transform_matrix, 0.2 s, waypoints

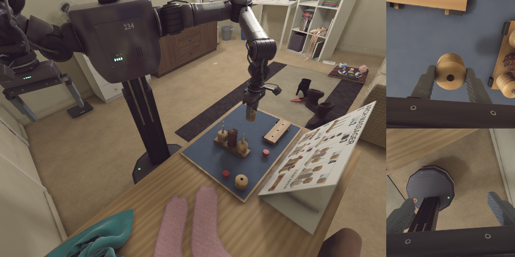R 368 -248 397, 0 0 -100, 0 -100 0, 110. L 406 433 126, 0 1 -100, 35 -94 -1, 44. Base. Camera 901 -56 662, -68 26 -68, 43 90 -9
right matrix: 1.000 -0.001 -0.002 0.368 -0.001 -1.000 0.000 -0.248 -0.002 0.000 -1.000 0.397; gripper: 0.110
left matrix: 0.936 0.353 0.000 0.406 0.353 -0.936 0.005 0.433 0.002 -0.005 -1.000 0.126; gripper: 0.044
base: 0.000 0.000 0.000

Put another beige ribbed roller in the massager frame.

right matrix: 1.000 0.000 -0.001 0.367 0.000 -1.000 0.001 -0.249 -0.001 -0.001 -1.000 0.397
left matrix: 0.931 0.365 -0.001 0.402 0.365 -0.931 0.006 0.356 0.001 -0.006 -1.000 0.166; gripper: 0.034
base: 0.000 0.000 0.001
